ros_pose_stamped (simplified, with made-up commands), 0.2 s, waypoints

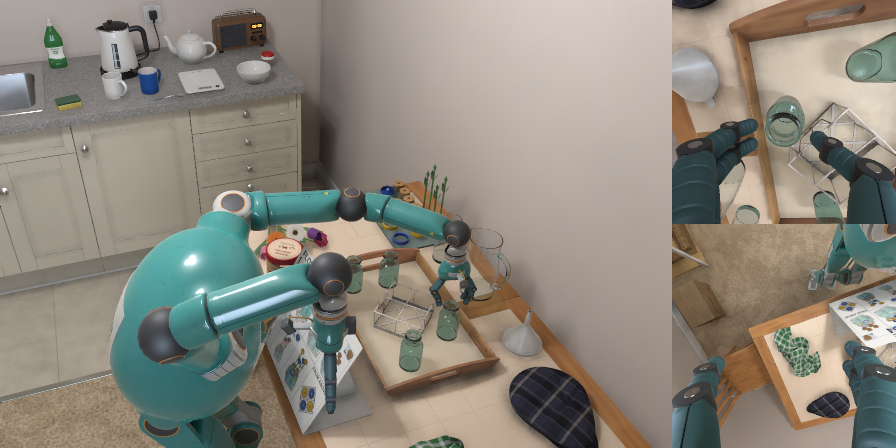R 283 -428 505, 0 0 -100, 0 100 0, 126, tips 0 -75 146, 12 74 147, -12 74 147. L 676 133 149, 7 -1 -100, -99 -11 -7, 57, tips 0 38 146, 12 -36 147, -12 -37 147. Base. Camera 217 -1258 1454, 7 80 -59, 100 -7 2
right_pose: {position: {x: 0.2827, y: -0.4283, z: 0.5053}, orientation: {x: 0.000, y: 1.000, z: 0.000, w: 0.001}}
right_gripper: {position: 0.1261}
right_thumb: {thumb_x: 0.0000, thumb_y: -0.0749, thumb_z: 0.1456}
right_index: {index_x: 0.0115, index_y: 0.0736, index_z: 0.1467}
right_middle: {middle_x: -0.0115, middle_y: 0.0736, middle_z: 0.1467}
left_pose: {position: {x: 0.6756, y: 0.1334, z: 0.1495}, orientation: {x: -0.745, y: 0.667, z: -0.030, w: 0.018}}
left_gripper: {position: 0.0570}
left_thumb: {thumb_x: 0.0000, thumb_y: 0.0375, thumb_z: 0.1457}
left_index: {index_x: 0.0115, index_y: -0.0363, index_z: 0.1468}
left_middle: {middle_x: -0.0115, middle_y: -0.0368, middle_z: 0.1468}
base: {forward: 0.0000, left: 0.0000, turn_left: 0.000}

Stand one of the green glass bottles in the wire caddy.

right_pose: {position: {x: 0.2827, y: -0.4284, z: 0.5054}, orientation: {x: 0.000, y: 1.000, z: 0.000, w: 0.001}}
left_pose: {position: {x: 0.6759, y: 0.1333, z: 0.1256}, orientation: {x: -0.745, y: 0.666, z: -0.030, w: 0.019}}
left_gripper: {position: 0.0571}
left_thumb: {thumb_x: 0.0000, thumb_y: 0.0372, thumb_z: 0.1460}
left_index: {index_x: 0.0115, index_y: -0.0366, index_z: 0.1468}
left_middle: {middle_x: -0.0115, middle_y: -0.0366, middle_z: 0.1468}
base: {forward: 0.0001, left: -0.0001, turn_left: 0.000}
